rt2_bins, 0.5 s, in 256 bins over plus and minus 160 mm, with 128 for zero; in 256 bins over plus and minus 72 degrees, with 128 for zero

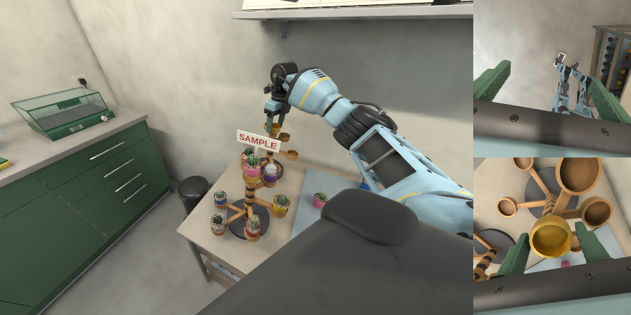R 576 -505 253, 0 0 -100, 13 -99 0, 63. L 334 396 420, 0 0 -100, 26 -97 0, 110. Base. Head -32 40. Camera 150 -45 590, 65 -41 -64, -53 -85 0

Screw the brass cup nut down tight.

0 128 128 128 128 128 231 110 128 128 128 128 128 128 0 128 128 128 128 128
